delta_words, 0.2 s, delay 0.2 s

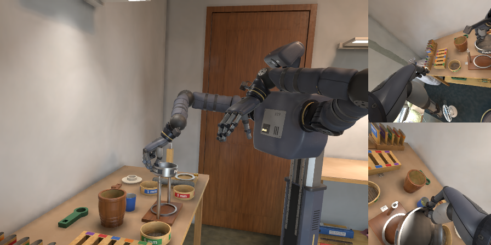R -118 333 1068, 1 100 0, -99 1 -15, 0, tips 15 40 124, 22 50 126, 8 51 125, -10 43 56, -22 41 51. L 174 145 852, 0 100 0, 91 0 42, 96, tips 15 12 123, 21 -106 124, 4 -106 125, -13 -107 122, -28 -104 102. Base. Camera 528, 1 12 99, 100 -4 0

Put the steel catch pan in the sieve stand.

R right 1 down 102 near 2 tipaway 0t504531484i497483492m496488493r500500500l501499501 L right 0 tipaway 0 B500500500
